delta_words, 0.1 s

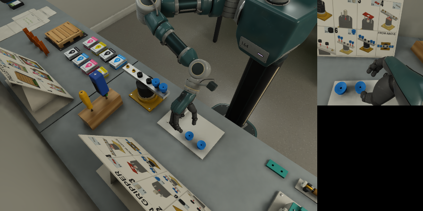R 70 675 366, 21 88 -42, -91 2 -41, 46, tips 15 16 124, 24 77 125, 6 77 125, -10 40 66, -22 39 59. Base. Camera 765, -5 82 57, 100 6 0

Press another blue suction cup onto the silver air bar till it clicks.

R right 1 down 17 ccw 1 close 1t500499500i500499500m500500500r500500500l500500500 B500500500
